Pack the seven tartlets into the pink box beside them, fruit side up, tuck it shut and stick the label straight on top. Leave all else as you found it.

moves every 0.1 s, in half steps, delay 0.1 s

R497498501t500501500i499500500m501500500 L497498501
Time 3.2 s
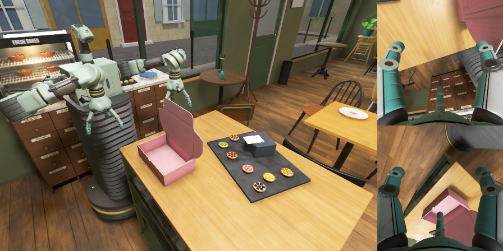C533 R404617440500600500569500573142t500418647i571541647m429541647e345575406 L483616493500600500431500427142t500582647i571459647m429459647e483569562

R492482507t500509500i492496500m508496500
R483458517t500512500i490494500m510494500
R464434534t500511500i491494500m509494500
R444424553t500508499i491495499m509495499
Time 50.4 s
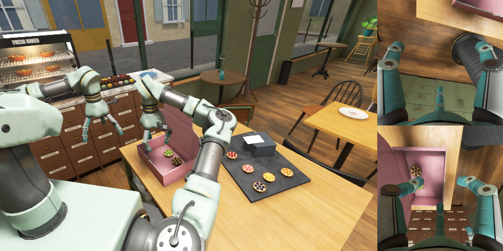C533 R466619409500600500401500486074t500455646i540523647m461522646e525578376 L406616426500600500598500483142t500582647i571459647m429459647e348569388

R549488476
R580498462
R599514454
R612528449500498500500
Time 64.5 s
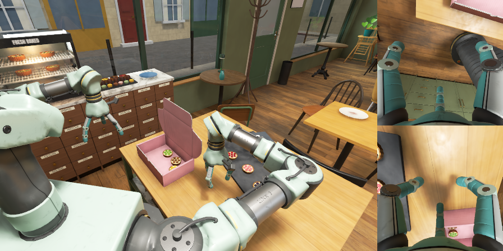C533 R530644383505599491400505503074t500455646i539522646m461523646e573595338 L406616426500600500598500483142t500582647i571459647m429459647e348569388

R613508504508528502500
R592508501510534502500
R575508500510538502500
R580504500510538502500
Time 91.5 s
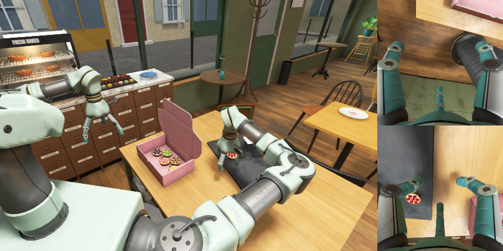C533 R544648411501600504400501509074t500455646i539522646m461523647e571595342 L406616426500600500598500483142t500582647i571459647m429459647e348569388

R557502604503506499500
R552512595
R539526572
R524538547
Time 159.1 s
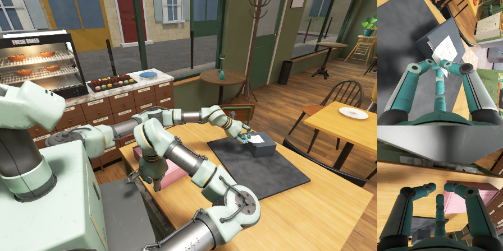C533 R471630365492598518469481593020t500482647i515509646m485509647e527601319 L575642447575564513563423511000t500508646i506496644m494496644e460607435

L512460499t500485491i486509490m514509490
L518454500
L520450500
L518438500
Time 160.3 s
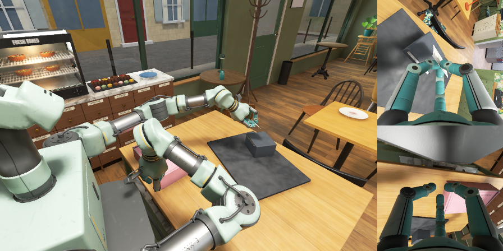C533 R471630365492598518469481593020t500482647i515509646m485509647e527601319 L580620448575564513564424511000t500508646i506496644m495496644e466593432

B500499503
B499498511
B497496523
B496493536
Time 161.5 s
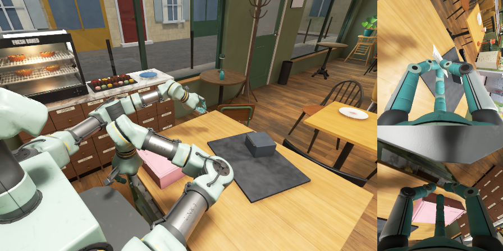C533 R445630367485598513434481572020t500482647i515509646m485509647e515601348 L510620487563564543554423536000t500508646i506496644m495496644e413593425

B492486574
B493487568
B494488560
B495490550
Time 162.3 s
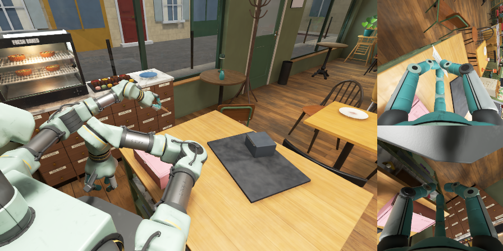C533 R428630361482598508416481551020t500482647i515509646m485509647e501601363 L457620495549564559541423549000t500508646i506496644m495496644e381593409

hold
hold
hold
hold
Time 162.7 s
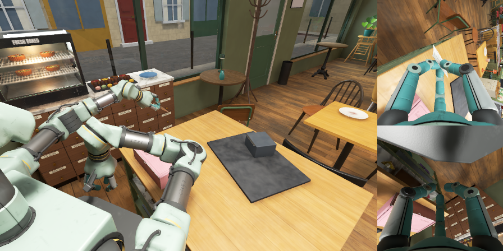C533 R427630362482598508416481551020t500482647i515509646m485509647e501601364 L456620496548564559541424550000t500508646i506496644m495496644e381593409

R529498509 L504498464
R559500525500498500500 L509502434
R586500538501492498500 L513506402499502502500
R593500542500482496500 L518504387496506505500
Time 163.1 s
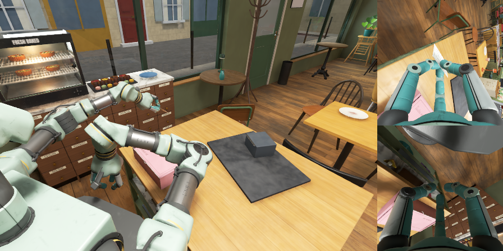C533 R434630365482598508415481550020t500482647i515509646m485509647e505601362 L457621489548564559541423549000t500508646i506496644m495496644e377594409

R591500541501470494500 L518504376492510507500
R584500537502462492500 L517504375489514508500
R575500533502458492500 L517504375489516510500
R569500532502458490500 L517504375487518514500
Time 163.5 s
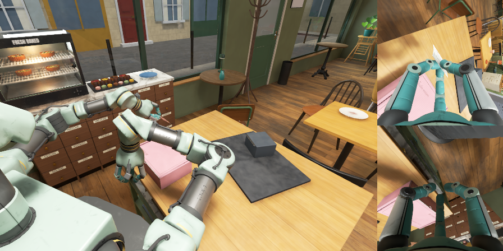C533 R450630372485599505407484533020t500482647i515509646m485509647e521598357 L460622467549569554547427550000t500508646i506496644m495496644e368593408

R566500529501458489500 L518502376487520514500
R564500528501458489500 L518502376487520514500
R564500528500456491500 L517500375489514510500
R563500530502456492500 L518498378492510507500
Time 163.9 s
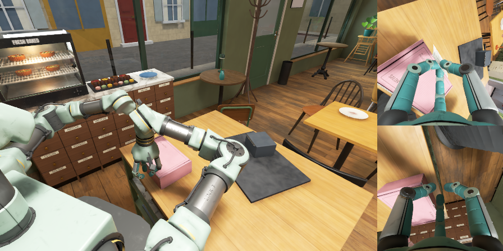C533 R462631378490599502401490507020t500482647i515509646m485509647e530592352 L463624444549576542559435549000t500508646i506496644m495496644e366590408

R566498529502456490500 L514508394
R566498529502458490500 L511518415
R570498531501458489500 L507518448
R572500534500458491500 L504510473
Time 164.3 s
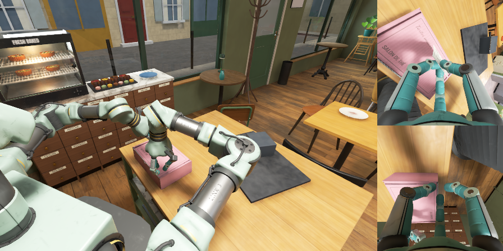C533 R474631384495600500402495479020t500482647i515509646m485509647e535585348 L466626426548578539561438549000t500508646i506496644m495496644e368589408

R583500539502466492500
R591502543503476495500
R593502542502486496500
R583500535
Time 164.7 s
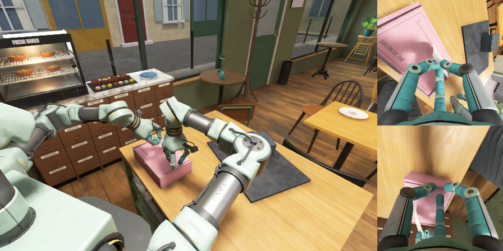C533 R490632392499600500408499460020t500482647i515509646m485509647e540581344 L466627424548578539561438549000t500508646i506496644m495496644e368589408

R555498524
R526498510
hold
hold
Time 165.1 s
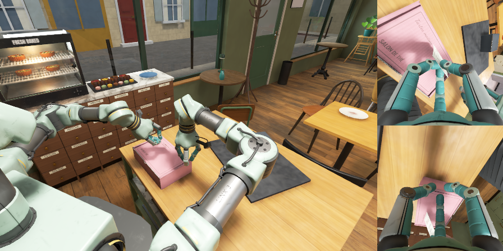C533 R499632396500600500409500459020t500482647i515509646m485509647e543579341 L466627424548579539561438549000t500508646i506496644m495496644e368589408

hold
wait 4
L498498499
hold
hold
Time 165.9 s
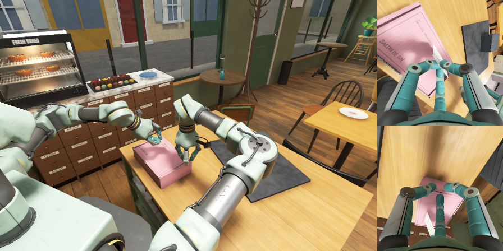C533 R499632396500600500409500459020t500482647i515509646m485509647e543579341 L466627424548578539561438549000t500508646i506496644m495496644e368589408

hold
L502516501500498500500
R497498501 L502534501
R481504522 L498548499500498500500
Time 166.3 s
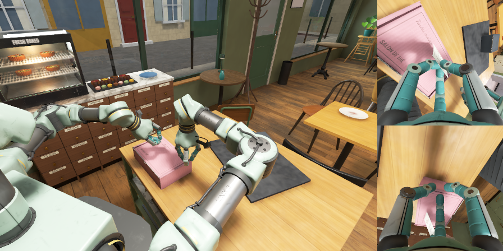C533 R499632396500600500409500459020t500482647i515509646m485509647e543579341 L466629425548579539561438549000t500508646i506496644m495496644e368590408

R462510548 L493544497500498500500
R444516573 L485540491
R435518587 L479534484
R431520589 L476534480
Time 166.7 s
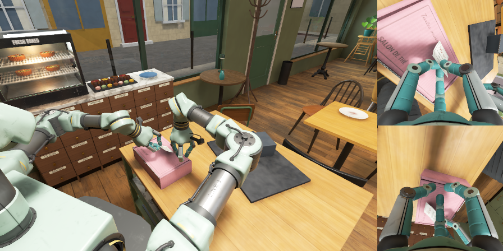C533 R492634406500600500409500459020t500482647i515509646m485509647e535580347 L465637424547579539561438550000t500508646i506496643m495496644e367595408

R430520588 L476536480
R433518586 L482536483
R437520578502498501500 L487530485
R449530551 L492518489
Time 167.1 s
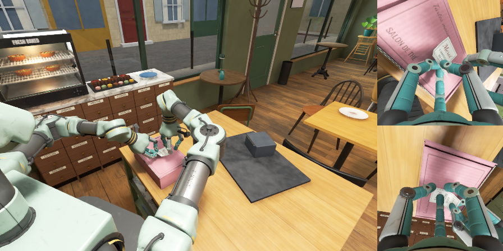C533 R479638423500600499409500459020t500482647i515509646m485509647e515582359 L461644421548579539561438550000t500508646i506496643m495496644e364600407

R462540524
R480540504
R493532497 L503498495
R500518496
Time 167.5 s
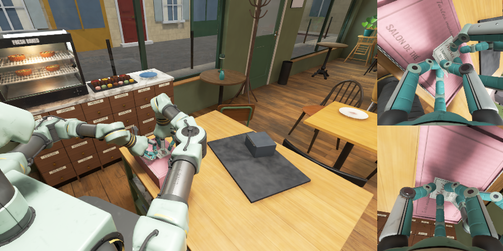C533 R473645428500600500409499458020t500482647i515509646m485509647e502586364 L460646421548579539561438550000t500508646i506497643m495496644e363602406

R500506496
hold
hold
hold
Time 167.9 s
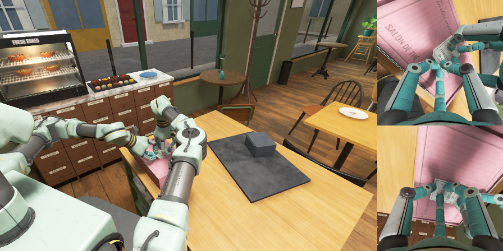C533 R473647428500600500409500458019t500483646i515509646m485509646e502587364 L460646420548579539561438550000t500508646i506496643m495496644e363602406

hold
L503498499
hold
hold
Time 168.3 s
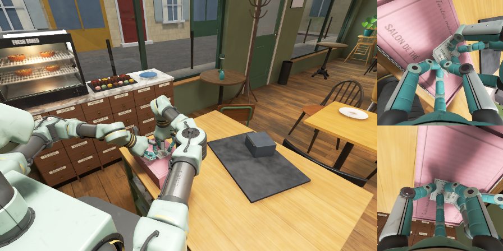C533 R473647428500600500409500458019t500483646i515509646m485509646e502587364 L460646420547579539561438550000t500508646i506496644m495496644e363602406

hold
Rt500498500 Lt500492496i493505496m507505496
Lt500499500i499500500m501500500
Rt500498501 Lt500502500i501499500m499499500
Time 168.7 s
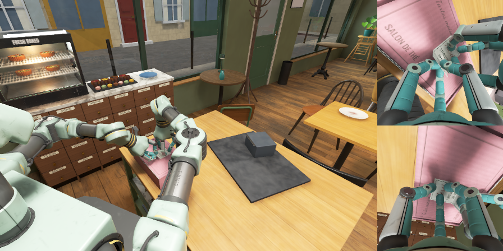C533 R473647428500600500409500458019t500482646i516509646m485508646e502587364 L460646421547579539561438550000t500508646i506496644m494496644e363602406

Rm499501501 Lt500503500i502499500m498499500
Rt500499501 Lt500504499i503498499m496498499
Lt500506500i504498501m494497501
Rm498501501 Li504498501m491496502
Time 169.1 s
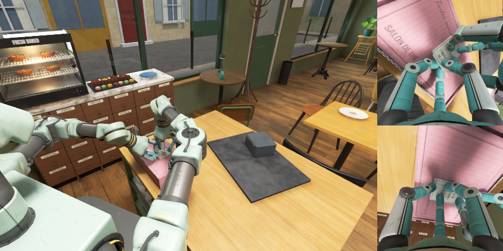C533 R473647428500600500409500458019t500482646i515509646m485509646e502587364 L460646421547579539561438550006t500513646i509494644m493494643e363602406

Lt500504500i505498502m489496503
Lt500502500m488495504
Lm487496504
Rm498502501 Li502499501m487496505
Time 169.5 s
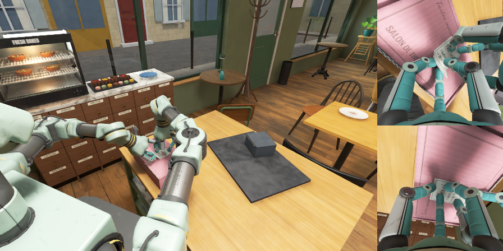C533 R473647428500600500409500458019t500482646i515509646m485509646e502587364 L460646421547579540560438550015t500517646i513492646m489492644e363602406

Rt500498501 Lm495499502
Lm503501500
Rm497502501 Lm504501500
Lm505502499
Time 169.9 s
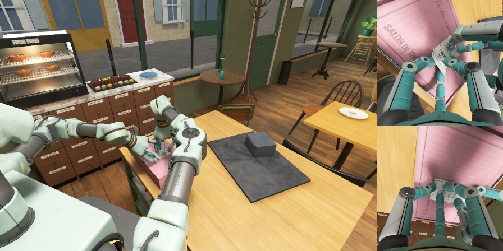C533 R473647428500600500409500458019t500482646i515509646m485509646e502587364 L460646421548579539561438550021t500517646i515491646m482490647e363602406

hold
hold
L493498492m501500500
Rt500498502 L485498484
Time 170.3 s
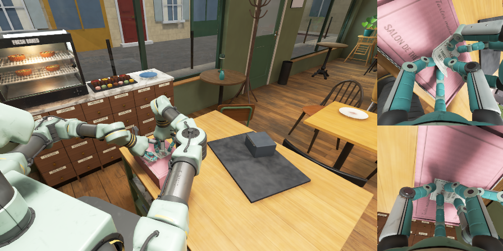C533 R473647428500600500409500458020t500482646i515509646m484509646e502587364 L460646420548579539561438550018t500517646i515491646m485492646e363602406

L479498479
L477496478
R501504494 L476496480
Rm500500501 L478496481
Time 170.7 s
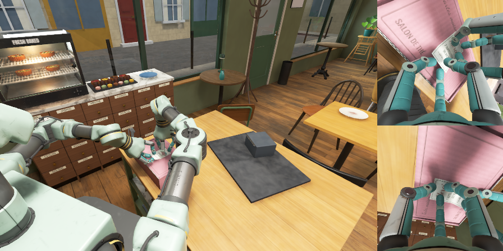C533 R473647428500600500409500458021t500483647i515509646m483510647e502587364 L456646417548579539561438550018t500517646i515492646m486491647e360602406

Rt500497501 L481498480
L479496484
Rm501500500 L473486501
R503500495 L467472524e460476490
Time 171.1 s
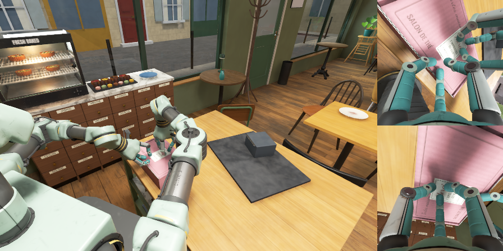C533 R472646428500600501409500458021t500482647i515509646m483509647e503587364 L452645414548579539561438550018t500517646i515491646m486491647e356602405

R503478495m501500500 L457458544
R501454494498502499500 L449452551
R486444487500514500500t500499500 L447450552
R467456476500526500500t500501499m501500499 L448450549
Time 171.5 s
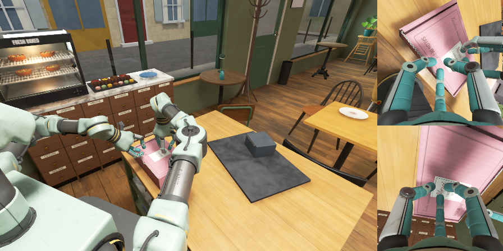C533 R472642428500600500409500459022t500480648i515509646m484509647e502585364 L444639423547579539561438550018t500517646i515491646m486491647e347597402

R454476465500536500500 L460460539
R453496464500540500500t500502499e493516506 L474470527
R464524472500532500500 L487484514
R479548484499518502500
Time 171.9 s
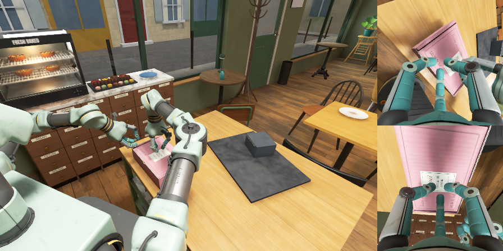C533 R464639423500600500402500480020t500482647i515509646m485509646e503583363 L437632430548579539561438550018t500517646i515491646m486491647e340593399

R493552492
R498542495
R500522496
hold
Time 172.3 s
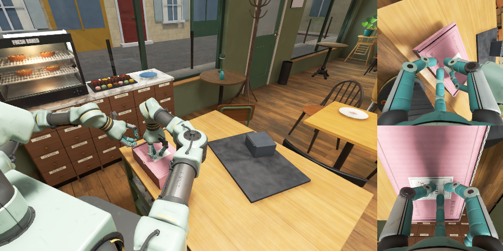C533 R463647422500600500401500485019t500483646i515509646m485509646e503590364 L436632430548579539561438550018t500517646i515491646m486491647e339593398

L501498498
Rt500499501
hold
R500502496t500498501 Lt500505500i504498500m496498500
R501484494m499499501 Lt500513500i511494500m488493500
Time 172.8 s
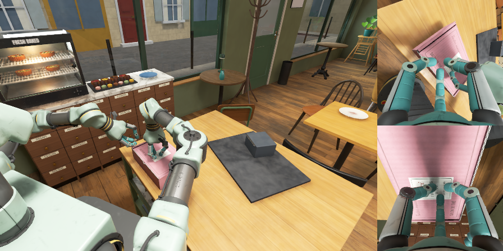C533 R463647422500600500401500485019t500483646i515509646m485509646e503590364 L436632430548579539561438550018t500517646i515491646m486491647e339593399

R505464489 Lt500515500i513492500m486492500
R519448474
R536448453t500501500
R554456432 Lm498499500
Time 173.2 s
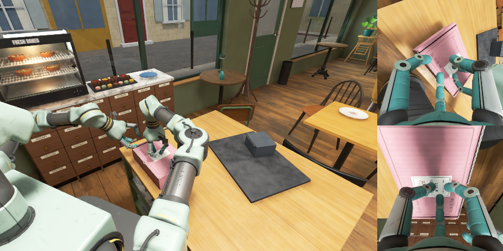C533 R463642421500600500401500484021t500481647i515509646m484509647e505587363 L436632431548579539561438550045t500531646i526485646m474485647e339593398

R565460418
R570462412
R569464411m501500499
R556470427
